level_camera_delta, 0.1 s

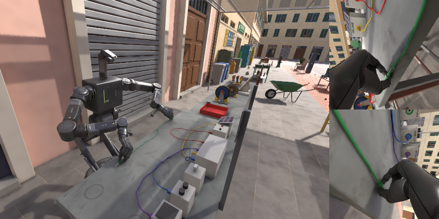R -220 639 746, -35 73 -59, 85 -1 -52, 0, tips 15 37 124, 17 60 126, 7 44 67, -10 40 59, -21 40 54. L 93 640 1358, 39 73 56, -82 0 57, 1, tips 15 -35 124, 16 -58 126, 7 -44 66, -10 -40 58, -21 -40 53. Base. Camera 653, 2 38 93, 100 -5 0

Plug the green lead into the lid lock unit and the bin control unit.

R501484501501489501500t503518493i502481492m500500497r500501498l500501498 L500470497500509500499t502488496i502512496m500500498r500499498l500499499 B500500500
